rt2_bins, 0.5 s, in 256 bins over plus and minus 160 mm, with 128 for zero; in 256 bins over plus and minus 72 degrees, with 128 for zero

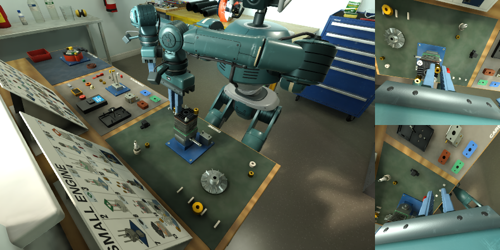R 372 -233 186, 0 0 -100, -73 -69 0, 20. L 462 -18 186, 1 0 -100, -8 -100 0, 15. Base. Camera 791 319 528, -56 -49 -67, -67 74 2

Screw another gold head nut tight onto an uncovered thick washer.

0 128 128 128 128 128 128 208 128 128 124 128 128 123 235 128 128 128
